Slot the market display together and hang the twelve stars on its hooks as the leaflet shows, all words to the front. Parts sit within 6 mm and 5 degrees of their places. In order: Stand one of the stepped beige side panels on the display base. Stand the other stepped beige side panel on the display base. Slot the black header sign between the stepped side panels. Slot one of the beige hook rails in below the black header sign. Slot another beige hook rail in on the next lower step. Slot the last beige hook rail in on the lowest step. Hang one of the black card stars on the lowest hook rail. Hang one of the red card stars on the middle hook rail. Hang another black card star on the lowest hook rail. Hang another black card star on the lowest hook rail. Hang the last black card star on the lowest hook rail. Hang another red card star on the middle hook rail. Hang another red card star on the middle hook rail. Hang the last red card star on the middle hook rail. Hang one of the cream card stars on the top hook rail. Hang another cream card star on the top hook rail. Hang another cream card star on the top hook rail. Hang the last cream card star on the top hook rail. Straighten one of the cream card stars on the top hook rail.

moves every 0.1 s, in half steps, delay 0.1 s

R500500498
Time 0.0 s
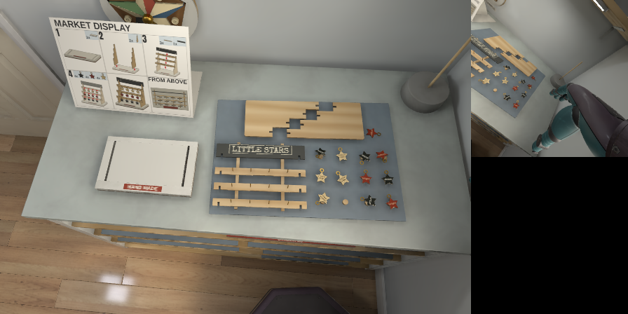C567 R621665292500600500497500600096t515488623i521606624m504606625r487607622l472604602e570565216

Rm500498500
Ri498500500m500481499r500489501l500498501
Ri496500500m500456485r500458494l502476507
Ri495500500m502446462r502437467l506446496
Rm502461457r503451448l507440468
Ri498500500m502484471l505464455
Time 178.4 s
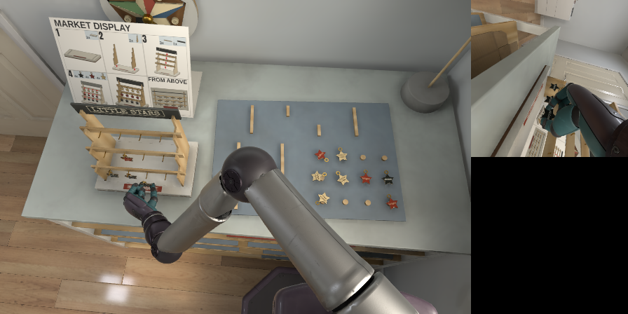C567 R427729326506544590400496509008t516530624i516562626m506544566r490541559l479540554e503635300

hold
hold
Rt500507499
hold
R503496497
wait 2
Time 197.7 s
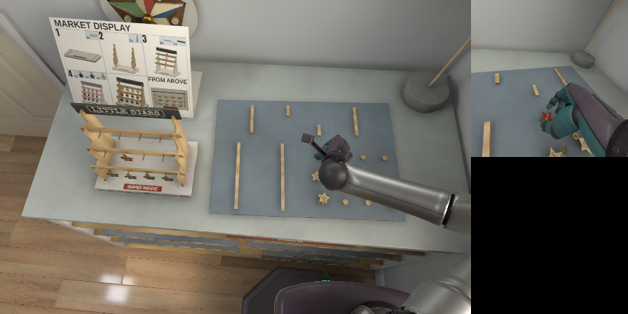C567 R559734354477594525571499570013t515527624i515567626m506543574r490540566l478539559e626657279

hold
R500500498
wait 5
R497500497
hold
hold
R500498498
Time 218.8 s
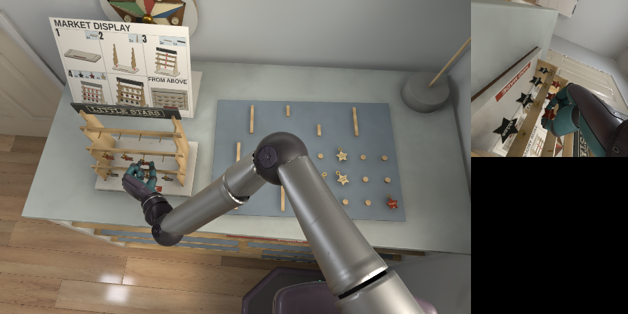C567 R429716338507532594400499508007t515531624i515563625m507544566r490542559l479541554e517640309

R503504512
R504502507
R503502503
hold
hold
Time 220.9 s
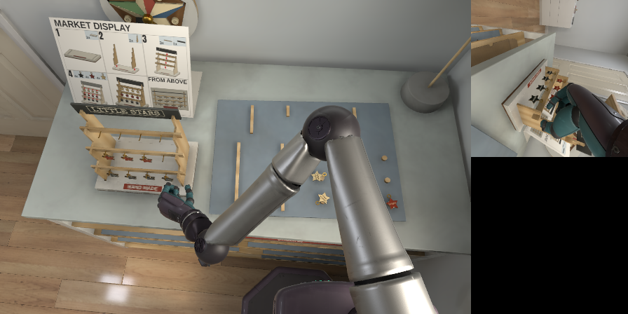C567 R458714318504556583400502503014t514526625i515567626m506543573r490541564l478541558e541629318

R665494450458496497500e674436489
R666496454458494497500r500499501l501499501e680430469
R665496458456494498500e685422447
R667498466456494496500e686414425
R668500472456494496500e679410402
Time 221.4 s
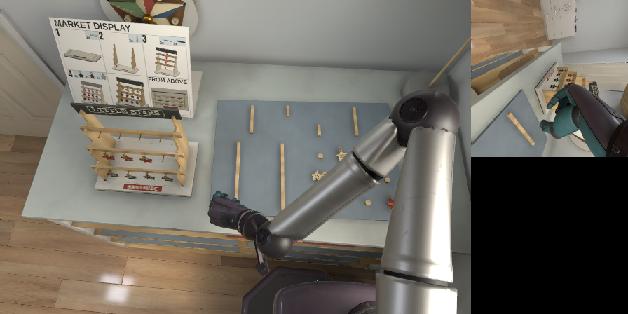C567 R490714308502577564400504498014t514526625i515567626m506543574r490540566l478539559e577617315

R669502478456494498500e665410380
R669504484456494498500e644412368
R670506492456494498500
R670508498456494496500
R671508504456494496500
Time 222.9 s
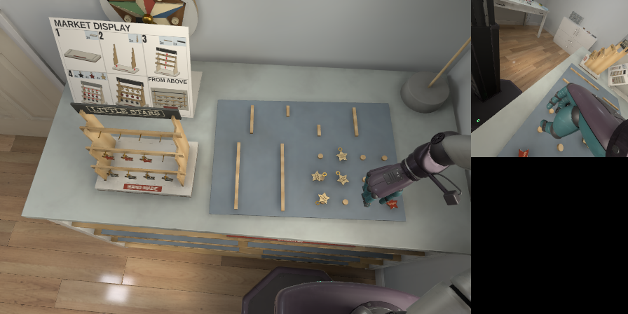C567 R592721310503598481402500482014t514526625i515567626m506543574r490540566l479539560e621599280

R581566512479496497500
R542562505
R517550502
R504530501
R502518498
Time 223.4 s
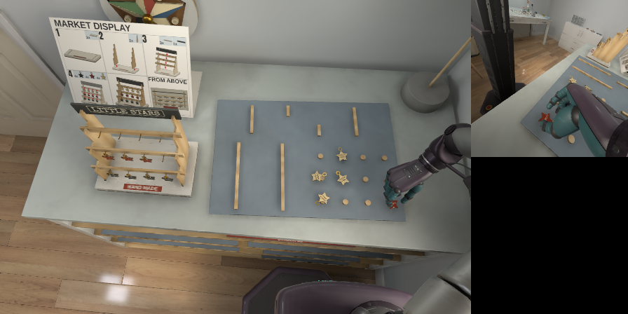C567 R608733313505594466402498480014t514526625i515567626m506543574r490540566l479539560e622616287

R500508498
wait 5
R498498498
hold
R496500499
hold
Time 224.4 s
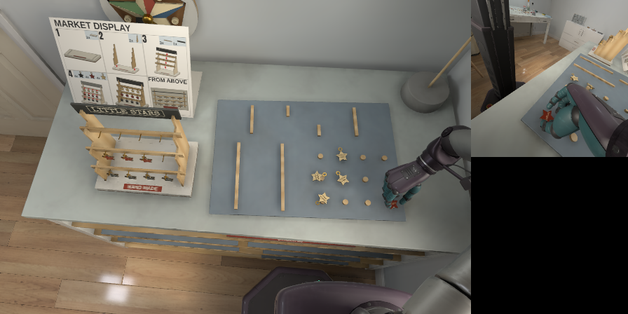C567 R608735313506594466402499479014t514526625i515567626m506543574r490540566l479539560e622618288

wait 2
R500498498
R499500496t501498500i500502500
R499510494
R496520493
R497522495t500499500
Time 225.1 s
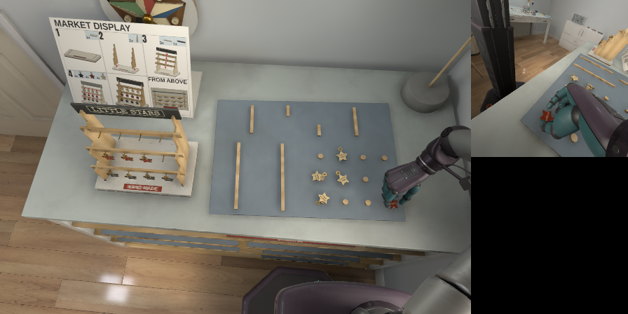C567 R608736313506594466402499479016t515525625i515569626m506543574r490540566l479539560e622618288

R497516497
hold
hold
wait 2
Rt500506500i500494500
hold
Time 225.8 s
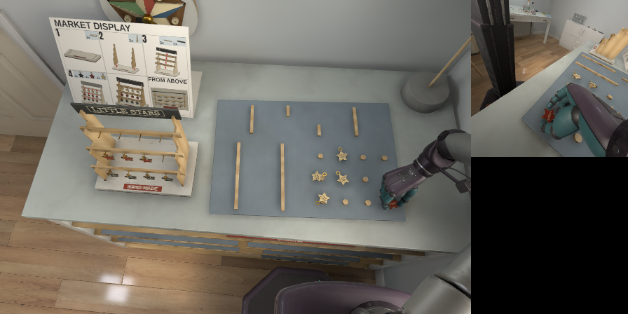C567 R608739312506594466402499479017t515524625i515569626m506543574r490540566l479539560e622621289

Rt500506500i500493500
Rt500505500i501493500
Rt500502499i500496499
Rt501506498i501493497m500500498r500500498l500500498
R498498498m500500497r500500497l501500497
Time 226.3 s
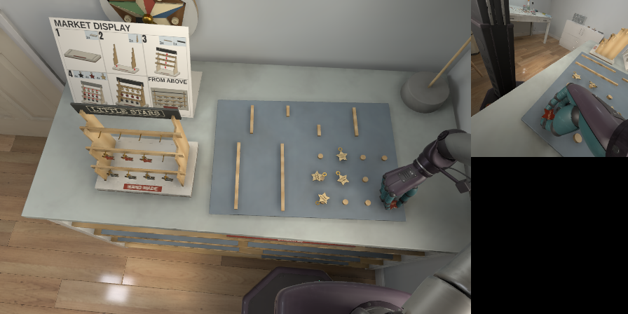C567 R608739312506594466402499479008t515530625i516562627m506543574r490540566l479539560e622621289

R498492498t501509498i501493498m500500497r500500497
R498480498502500500500t500508499m500500497r500500497l501501497
R498464498
R481450498506502499500t500507498m500500497r500501498
R452440499512502499500m500500497r500501498l500501498
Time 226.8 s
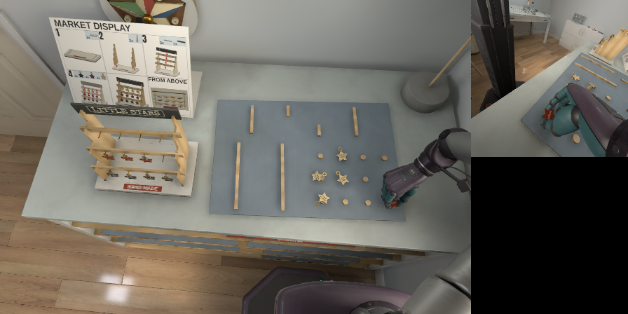C567 R608736313506594467402499479008t515530625i516562626m506543570r490540561l479540555e622618288

R414442501523504501500
R375452502533506503500
R349464502540508503500
R332474502544508504500
R328478502546508504500
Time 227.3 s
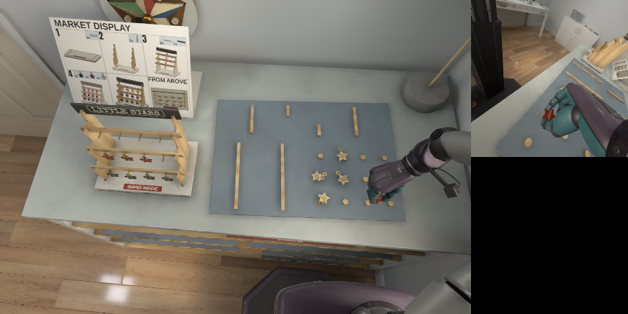C567 R590727314505598482402502482008t515530624i516562626m506544567r490541560l479541553e621603283

R328482502548508505500
R329482504548508505500
R326482503548508505500
R326482503548508503500
R326484503548508503500
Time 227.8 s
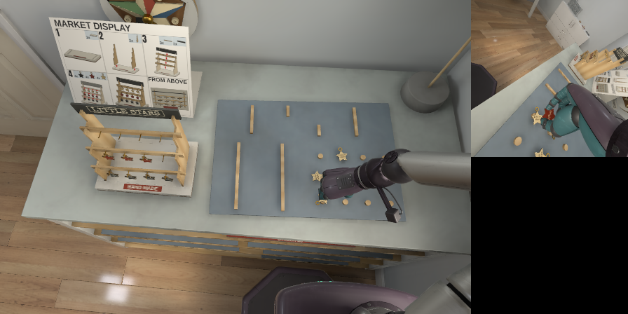C567 R555723316502599514401504488008t515530624i516562626m506544567r490541560l479541553e619598282

R326484503548508505500e450550577
R327484505548508505500e433564591
R326486503548508505500e411574605
R326486503548508503500e384584611
R326488503548506503500e363592607
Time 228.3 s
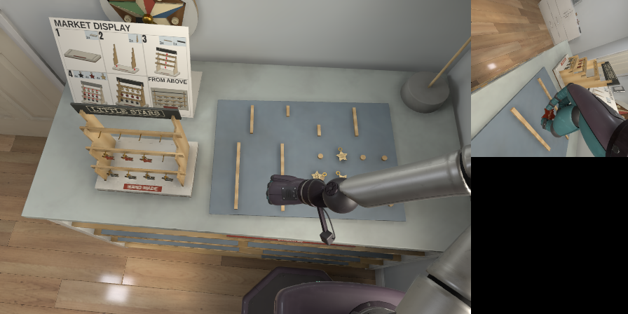C567 R520720318501589546400504495008t515530624i516562626m506544567r490541560l479541553e607607298

R326488503548508503500e338600597
R326490503548508503500e324602581
R326490503548508503500e309598562
R326490503548508503500t502507498m500501499r500501499e302592541
R327492505550508503500e301586519
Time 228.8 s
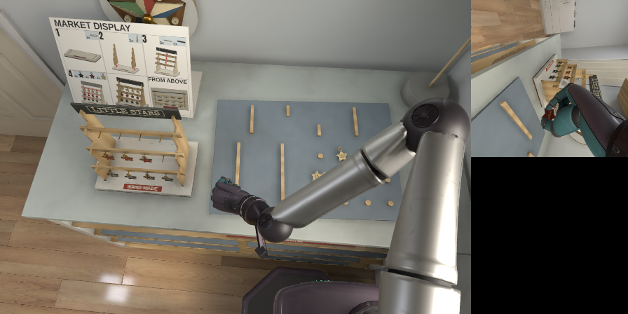C567 R485716321503570572400502502008t515530624i516562626m506544567r490541560l479541553e575625317

R327494507550508503500e307580499
R328494513548508505500e313570479
R350500526542506505500e343554470
R387504542533504503500e387540471
R430510551523502501500e436526480
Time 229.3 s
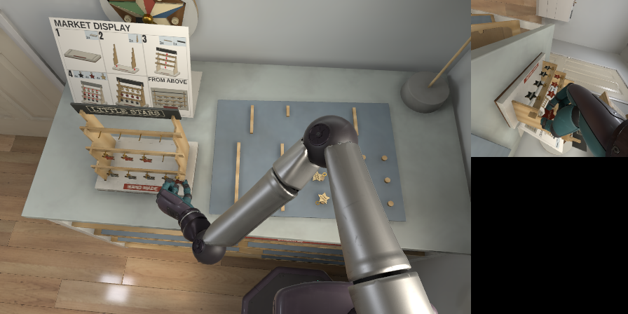C567 R450714324506543590400498507008t516530624i516562626m507545567r490542559l479541553e537640316

R468512550e475514491
R490512537e495510497
R499506523
R500504510
hold
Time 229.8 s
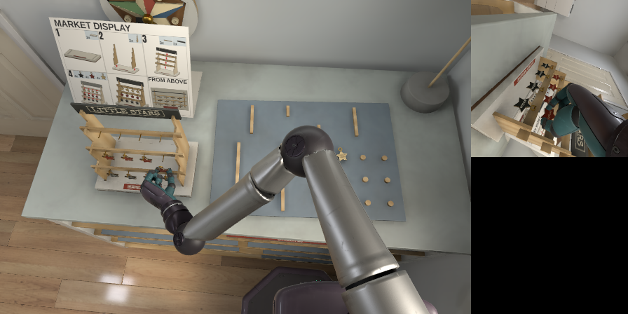C567 R442716333507534594400497508008t516530624i516562626m507545567r490542559l479541553e530643314

hold
R502498500
hold
Rt500507499
hold
hold
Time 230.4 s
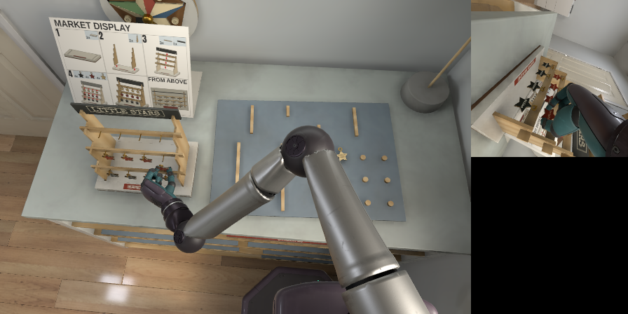C567 R442716334507534594400497508008t516530625i516562626m507545567r490542559l479541553e530643314

hold
hold
R503498497
R505498497
hold
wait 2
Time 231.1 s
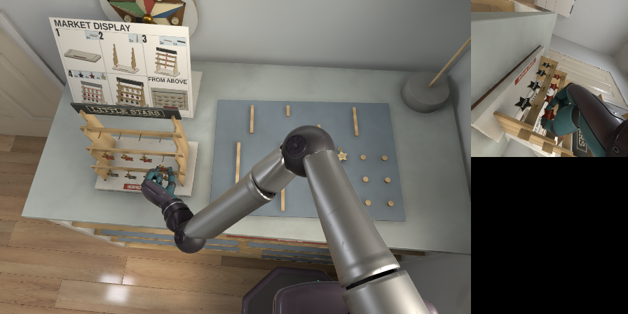C567 R442716333506534594400497508008t516530625i516562626m507545567r490542559l479541553e531643314

hold
R504498507499500496500
R504500516501502494500
R505502523501502494500
R505504521
R504504519
R504504516
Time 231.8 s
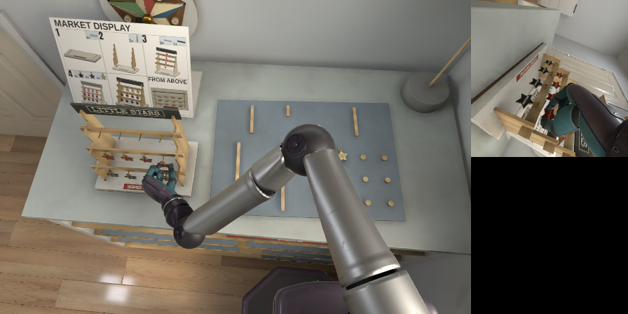C567 R442716337508534594400500509008t516530625i516562626m507545567r490542559l479541553e531642314

R503502512
R503502505
hold
hold
hold
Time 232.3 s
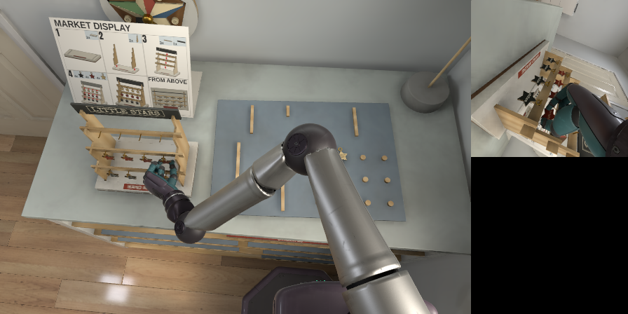C567 R443717339508534594400500509008t516530625i516562626m507545567r490542559l479541553e531642315

R502500500t500506499i501495499
R502502498t500502500i500498500
R501502494t500499500i500501500
R500500484t500497500i499503500
R499496469t501495500i500504500e493506497
R501490452498500500500e493506497
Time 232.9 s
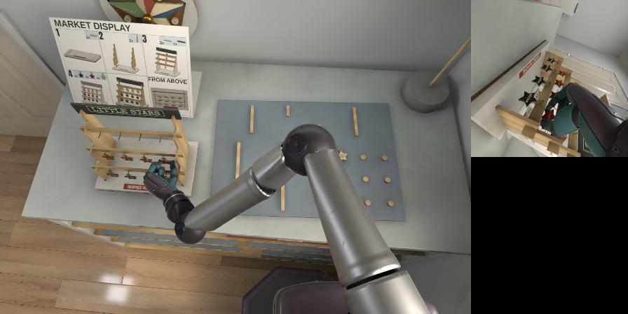C567 R443718339508534594400500509011t515528625i515564626m507545567r490542559l479541553e531642314

R516482435492500502500t500498499m500500502r500500502l500500502e507498503
R540476425482500502500t499501499r500499505l500498503e527488508
R580476426468502505500i499500499m500500502e572476520
R612480435456502506500m500500502r500499504l501498503e614468525
R635484444448502508500m500500502l500500502e649462523
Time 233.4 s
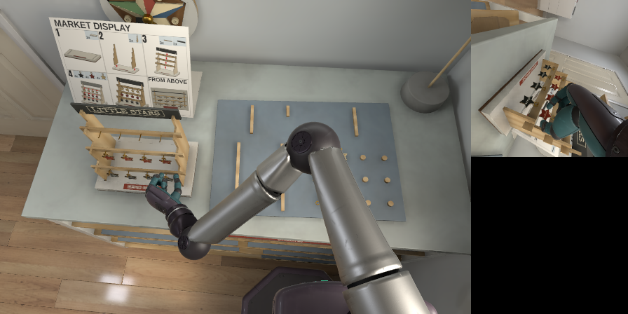C567 R447715327508542591400500509015t515526624i515567626m507544568r490541563l478539556e535641316

R644486448445502509500m500500502r500500502l500500502e665460511
R648490456445504509500m500500502e679454500
R647492462443504509500m500500502l500500501
R650494474442504507500m500500502e692434460
R650498482442504507500m499500502e694420441
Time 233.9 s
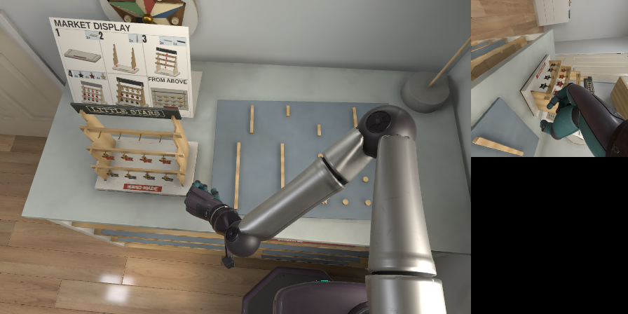C567 R476714316506572569401498511015t515526624i515567625m507544571r490540566l478539559e568632318

R653502496442504507500e683414419
R653506506443502509500m500500502e661394406
R654508520443502509500e621380402
R655512532441504510500
R656514546441504510500
